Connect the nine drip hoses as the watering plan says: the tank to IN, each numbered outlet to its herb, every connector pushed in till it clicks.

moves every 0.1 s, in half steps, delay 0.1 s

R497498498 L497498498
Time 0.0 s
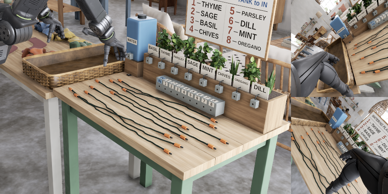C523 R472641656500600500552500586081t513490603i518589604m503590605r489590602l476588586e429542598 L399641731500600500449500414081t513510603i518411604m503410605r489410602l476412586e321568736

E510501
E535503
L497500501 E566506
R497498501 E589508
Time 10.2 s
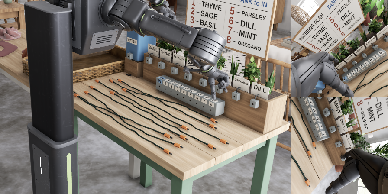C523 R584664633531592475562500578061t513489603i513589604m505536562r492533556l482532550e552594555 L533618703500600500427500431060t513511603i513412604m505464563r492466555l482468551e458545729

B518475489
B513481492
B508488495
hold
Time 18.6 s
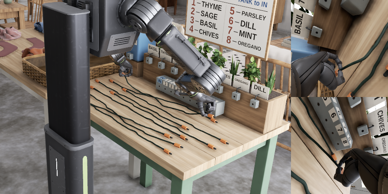C523 R577702659526591469576500565000t515532590i516547591m505537553r492534548l482534544e560631588 L479702774475591532422500438000t514468590i519454591m505463554r492466548l482466544e423603743

Rl500501499 Li500510494m500499499r499499499l500499499
Rr499501499 Lt503489494
R498498499500498500500 L500498497500502500500
R493490505500492500500 L502494494500510503500
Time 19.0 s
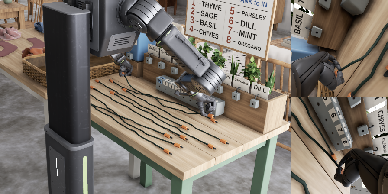C523 R577702659526591468576500565000t515532590i516547591m505538553r492535547l482535543e560631588 L479702774475591532422500438000t513468590i516454592m505462553r491465547l482465543e423603743

R485480511499482502500 L504488493500518503500r500498500
R477468517496472502500 L506482490500528506500
R470460522493464502500 L508478488500534506500
R466458526493458502500 L509476487499540507500
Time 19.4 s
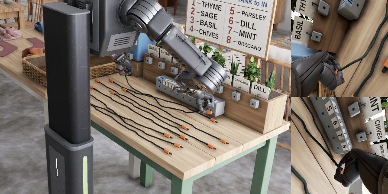C523 R574698661529591470568502573000t515532590i516547591m505538553r491536547l482535543e561630587 L480700773477591535414498448000t513468590i516454592m505462553r491464547l482465543e422601744

R464462530493456502500 L509476487499540507500
R461468533493458502500 L509476487499542507500
R459472536493458502500e516482522 L510476488499542507500
R453480539493456502500 L509478487499542507500
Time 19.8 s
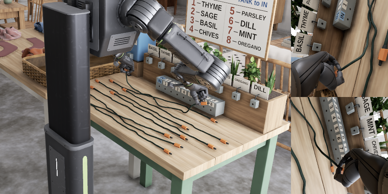C523 R568691667536590475546506589000t515532590i516547591m505538553r491536547l482535543e564627588 L482696771482590540404493472000t513468590i516454592m505462553r491463547l482465543e419597744

R452486540493456502500 L510476488499540507500e490482502
R448494545493458502500 L509476487501540508500e493484502
R444500547492458503500 L510474488501542508500e493480502
R444504549493458502500 L509476487499542507500e502476504
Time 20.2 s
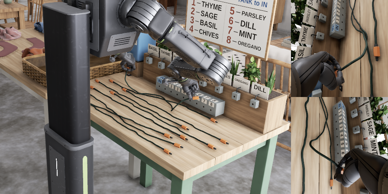C523 R559689675541589481520511597000t515532590i516547591m505538553r491536547l482535543e565625593 L484692770488589544401488497000t513468590i516454592m505462553r491463547l482465543e417594745

R441506550493456502500 L510476488499542507500e510474506
R443508551493456502500t501513493i502488493 L510476488499540507500e519468509
R441508550492458503500t502515491i503486491 L510478488499540507500e532458512
R445508548493460502500t502517489i503484489 L509478487499538507500t503487492i502513492e538452511
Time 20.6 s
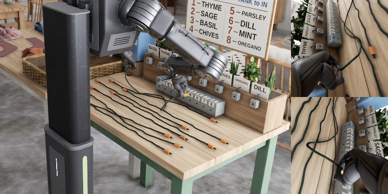C523 R549691685545589488493517598000t515532590i516547591m505538553r491536547l482535543e564624602 L486688768496589546404484523000t513468590i516454592m505462553r491463547l482465543e417589746

R448506545495462503500t503519487i503482487 L508478488499536510500t504485491i503515490e535458509
R453504539495466503500t503520486i504481486 L506480490501532508500t504483489i503516488
R457506534496470502500t504521485i505480485 L507482492500530506500t505481487i504518486
R463504531496472502500t503519487i504482487r500501500 L507484492500528506500t504482489i504517488
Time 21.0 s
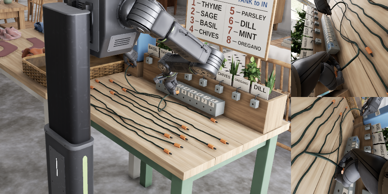C523 R539692695546589496468521592000t515533590i516546591m505538553r491536547l482535543e562624614 L488684766503589546414479546000t513468590i516454592m505462553r491463547l482465543e422581747

R463508534496470502500t503517489i504484489 L509484492498528506500t504486492i503513492m500500499r500500499l500499499e503500500
R463512542495466503500t503519487i504482487e488492526 L514482491498534506500t503489494i502510494e487520497
R473524553493464502500t504521485i505480485e475484563 L524484497499538507500e485536495
R496542560493466502500e471482570 L538492514499538507500t503487493i502512492l500500501
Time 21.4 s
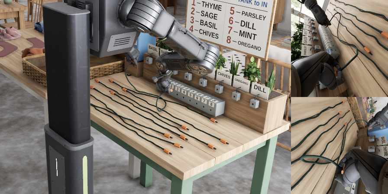C523 R533694701545589501452523585000t515533590i516546591m505538553r491536547l482535543e560623620 L490681766508589545423477560000t513468590i516454592m505462552r491463546l481464542e422582747

R521550558496472502500 L547500528499532507500t504485491i503514490m500500501
R534546546499480502500 L549506532499524504500t504482489i503516488
R532532530 L540506524t504481487i503518486
L522502511500506500500t505479485i504520484
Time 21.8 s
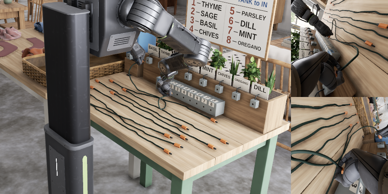C523 R536703712544590505439526575000t515533590i516546591m505538553r491536547l482535543e555621631 L498682771512590542437474573000t513468590i516454592m505462552r491463546l481464543e426589747

L507498501501502498500t504482488i503517487
R498498496t503520486i504481486 Lt503486492i502513491m500500499l500500499
Rt502516490i503485490m500500499r500500499 Lt503489494i502510494
R501500498500498500500t501512494i502489494l500501499 Ll501500500
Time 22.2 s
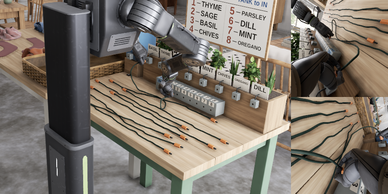C523 R537704713544590506438525574000t515533590i516546591m505538553r491536547l482535543e553621633 L500682772513590542438475574000t513468590i516454592m505462552r491463546l481464542e428591747

Rt501510495i501490495
Ri502490494
Rl500500501 L498498496
hold
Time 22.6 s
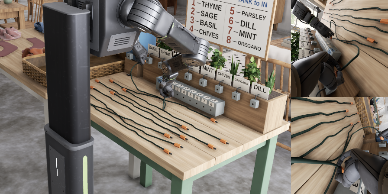C523 R538704713544590506437525574000t512532590i516547592m505538552r491536546l481536542e553621633 L500682772513590542438474574000t513468590i515454592m505462552r491463546l482464542e428591747

hold
R500498494 L497496497
R500498494
L498498496
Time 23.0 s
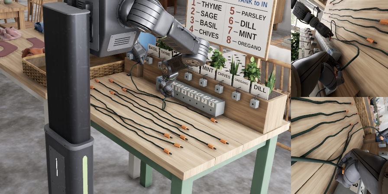C523 R537704713544590506437526574000t512532590i515547592m505538552r491536546l481536543e553621633 L500682772513590542438474574000t513468590i516454592m505462552r491463546l482464542e428591747

hold
L498498496
hold
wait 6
R505500494503514497500 L502500501496492507500
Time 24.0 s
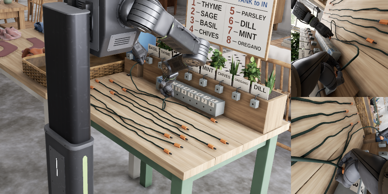C523 R537704713544590506437526574000t512532590i516547592m505538552r491536546l481536543e553621633 L499682772513590542438474574000t513468590i516454592m505462552r491463546l482464542e428591747

R509500492504528495500 L503504505491484513500
R509502492504530495500 L503504508488484514500
R508500494504524495500t504512494i502488493m500500501r500500501 L503502505491488511500
R507500498503514497500t504511494i502489493 L503500503
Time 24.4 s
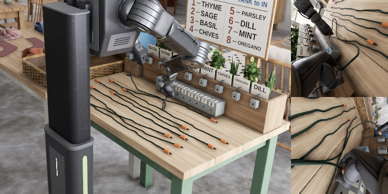C523 R539705712546589502447525581000t512532590i516547592m505538552r491536546l481536543e553623631 L500683773505592539434474571000t513468590i516454592m505462552r491463546l482464542e432591747

R506498500 L504498501500496503500
R506498502 L506498502
R507498504 L509496505
R506500508 L510496504
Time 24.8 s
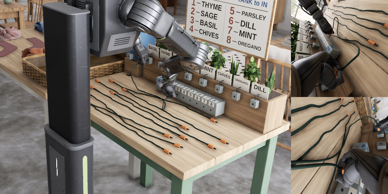C523 R540705712547588500453525585000t512532590i517546592m505538553r491536547l481536543e552624631 L500684774501593537432473569000t513468590i516454592m505462552r491463546l482464542e434591747

R505500510 L511494502
hold
R503498503 Lt503487492i502513492m500500501
Rt504513493i502488492 Lt504485491i503515490
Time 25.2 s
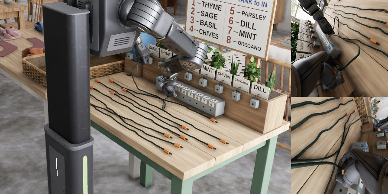C523 R541705714547588500453525584000t513532590i517546592m505538553r491536547l481536543e551624632 L502683775501593537433473569000t513468590i516454592m505462552r491463546l482464542e435592747

R503500500t504515491i502486490 Lt504482489i503516488
Rt504517490i503484489 L504498498t504481487i503518486
R503500500500498500500t505520487i504482486 Lt505478485i504520484
R503500500501488498500t506521485i505480484 L506496500500506497500
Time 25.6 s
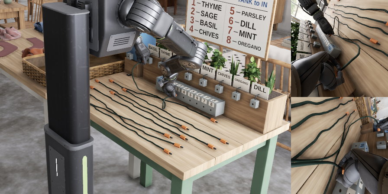C523 R541705714547588500453525584000t512533589i516546591m505538553r491536547l481536543e551624632 L502683775501593537432473569000t513468590i516454591m505462553r491463546l482464542e435592747

R503500503504478495500 L508496499501510496500
R505500504504472493500 L510496501502512494500
R506502508504470493500 L513496501504512495500
R511502509 L513498503503510497500
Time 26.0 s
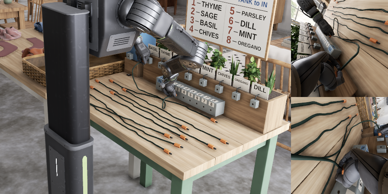C523 R541705714549587506445525579000t513532589i516546591m505538553r491536547l481536543e552623632 L503683775505592538435474572000t513468590i516454591m505462553r491463546l482464542e435593747

R514500512501490498500 L516500506
R515500510 L518500510
R518500513 L521500513501500498500
R519502514 L522498514
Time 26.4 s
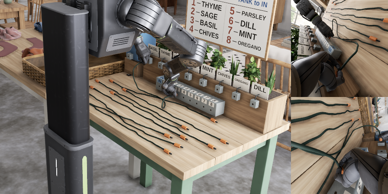C523 R542705716550586511438526574000t515532589i516546591m505538553r491536547l481536543e551622634 L503683775508592538438474574000t514468590i516454591m505462553r491463546l482464542e437594746

R521502513 L522498514
R521502513
hold
hold
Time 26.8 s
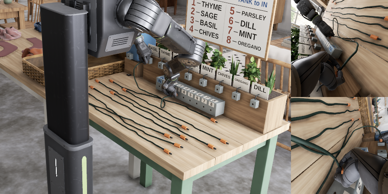C523 R542705716550586512438526574000t516532588i516545590m505538553r491536547l481536543e551622635 L504683776508592539438474574000t514468590i516454591m505462553r491463546l482464542e438595746

hold
L516500509
hold
Rt503521487i504481486l500499500 Lr500500501
R510500504t502515492i503487491m500500502r500499501l500499501 L512500505t503484490i503514490m500501502r500501502l500501502
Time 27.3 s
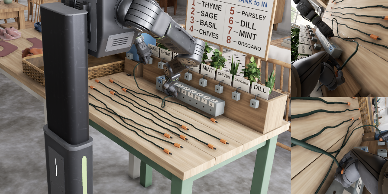C523 R543705717550586512438526574000t515532588i516546590m505538553r491536547l481536543e550622635 L505683776508592539438474574000t515468590i516454591m505462553r491463546l482464542e438595746

R507500501t500503499i500499498m500500505r500499502l501498503 L507500501t501497498i500502498m500502506r500501503
R506500500t499493502i499508501m500498507r500498507l501499504 L504500498t500506501i499493501m500501506r500502507l501502506e500492503
R503500497t499492502i499508501m500499504l501499503 L503500497t499507501i499491501m500500505r500501504l500501503
R501498496t499492502i499509502m500500502 L498498496t498507501i499491501
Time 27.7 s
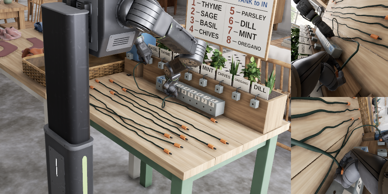C523 R543705717550586512438526574001t515529589i516549590m505536559r492534552l482534546e551622634 L505683776509592539438474574001t516471590i515451591m505464558r492466552l482466547e437594746

R494494492t499495501i499505501m500500503r500500502l500500502 L492492491t498506501i499496500m500500504r500500502l500500501
R488486487t500499500i500501500l500500502e511490496 L486484485i499500500m500500503
R483476480t500501500i500499500r500500501l500500502 L479478482t499500500i500501500
R478460465502508504500 L465476473500494500500t500498500r500500501l500500501
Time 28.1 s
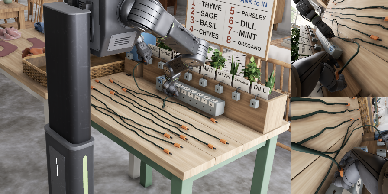C523 R542704716550586512438526574010t514523591i515556591m505536562r492534555l482533548e552621633 L504682775508592539438474574011t514478591i514445592m505464562r492466554l482467548e436592747

R474446448502516507500i500499500l500500501 L452476461500488497500l500500501
R471432433505526510500 L435476446500482497500
R473426424508534512500 L423474439501478496500r500501501l501500501e404476488
R490438426509538514500 L425482440500472494500e401490480
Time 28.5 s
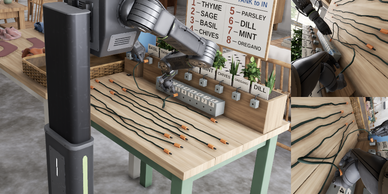C523 R537694707547588508446522581008t514524591i515555591m505536562r492534555l482533550e559620625 L494678768506591540432475569009t514476591i515445592m505464562r492466555l482467549e425587747

R509460431508542515500 L434490451501466493500e412502476
R530484438508542515500 L455506469501462493500e442506481
R542502446508542515500 L476516485501462493500
R552510450508542515500 L490524494501462493500
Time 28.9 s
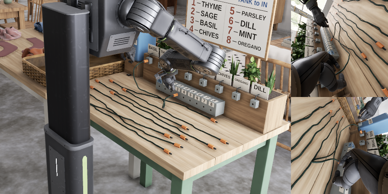C523 R539687695540592502467512593008t514524591i515555591m505536562r492534555l482533550e564622611 L483677761502591542418477552009t514476591i515445592m505464562r492467556l482467550e408586743

R552512450508542515500 L496528499501462493500l500501500
R550510448508542515500 L494528500502462491500
R547510448509542514500 L494528500502462491500
R549510450509542514500 L494526500502460491500
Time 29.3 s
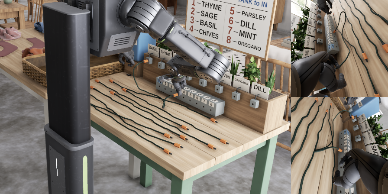C523 R548690686531595498491505600008t514524591i515555591m505536562r492534555l482533550e565625599 L482682761496591542407481531009t514476591i515445592m505464563r492467556l482467550e407589742

R549510450509542514500e499502446 L496528502504460493500
R550510451509542514500 L495528503504460493500
R550510451509542514500 L495528503502462491500
R549510450508542515500 L495526503502462491500
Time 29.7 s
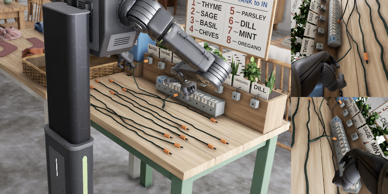C523 R557692677521598497518500598008t514524591i515555591m505536562r492534555l482533550e564626588 L481688762489590541401485507009t514476591i515445592m505464563r492467556l482468550e406595741

R550510448508542515500 L495526503502462491500
R550510448509542514500 L495528503504460493500
R549510450509542514500 L495528503504460493500
R549510450509542514500 L496528502504462493500
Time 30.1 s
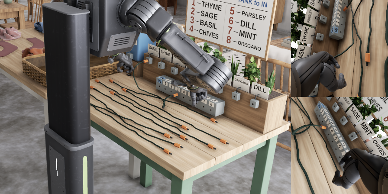C523 R565694668511599498543497590008t514524591i515555591m505536562r492534555l482533550e563626579 L480693763484591539402490482009t514476591i515445592m505464563r492467556l482468550e407601740

R550512451508542515500 L495528503504462493500
R554516459508542515500e497494476 L495528503504462493500
R559520472509542514500e498500493 L492528503504462493500
R568532495508540512500 L492528503504464493500
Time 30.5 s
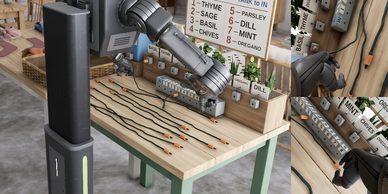C523 R575696661501600502566498575008t514524591i515555591m505536562r492534555l482533550e562625572 L479698764479591536409495459009t514476591i515445592m505464563r492467556l482468550e409607738

R571540519506536511500 L490528505502468494500
R563536531506526508500 L492524506501474496500
R546528532503518505500 L495516503501482496500e514512499
R527516521 L496508502
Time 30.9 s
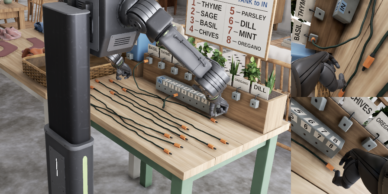C523 R587703664495600506580501560008t514524591i515555591m505536562r492534555l482533550e561628577 L477703765476591532418499442009t514476591i515445592m505464563r492467556l482468550e411612737

L497502497501496498500
R502500501501502498500 L497500497
hold
hold
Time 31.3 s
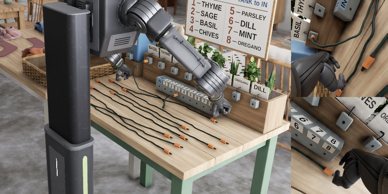C523 R589705666494600507582501557008t514524591i515555591m505536562r492534555l482533550e561629581 L477704765476591532420500440009t514476591i515445592m505464563r492467556l482468550e412613737

hold
hold
L500498500
R500500500 L502498501
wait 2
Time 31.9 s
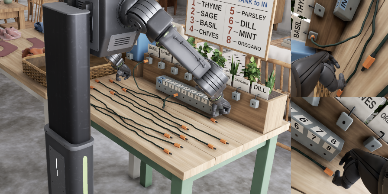C523 R589705666494600507582500557008t514524591i515555591m505536562r492534555l482533550e561629581 L477704765476591532420500440009t514476591i515445592m505464563r492467556l482468550e412613737

hold
R498498499
hold
R493504496500502500500t500497500i500503500
R485512495500508500500
R480520496500512500500
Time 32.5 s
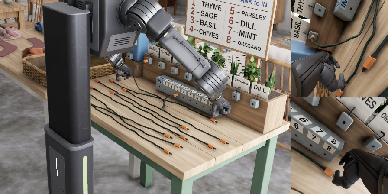C523 R589705666495600507582500557009t514524591i515555591m505536562r492534555l482533550e560630581 L477704765476591532420500440009t514476591i515445592m505464563r492467556l482468550e413613737

R480526499500512500500
R486528501
R492526503501504498500
R496520505
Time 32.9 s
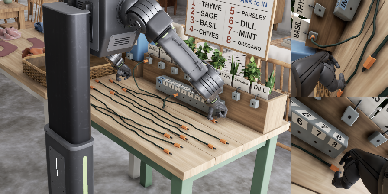C523 R586709666495600507586501552013t514522591i515558591m505536562r492534555l482533550e557633583 L477704765476591532420500440009t514476591i515445592m505464563r492467556l482468550e413613737

R497512503
hold
R500502497
R500500497
